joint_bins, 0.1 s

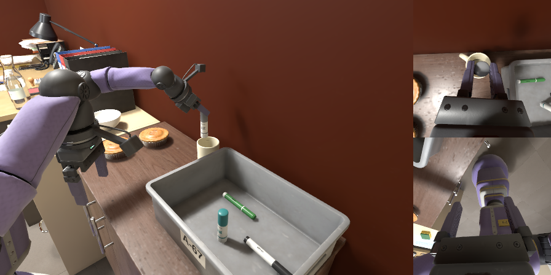R joints 125 2 -69 82 -68 114 -92, 324 53 243, 0 0 -100, 0 -100 0, 68. L joints -17 120 30 76 85 -58 -134, 483 458 221, 57 42 -71, 59 -81 0, 23. Torso joints 175. Camera 571 -279 542, -9 86 -50, 99 10 -1

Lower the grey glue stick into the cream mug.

128 128 128 128 128 128 128 255 125 128 128 126 128 131 128 67 128
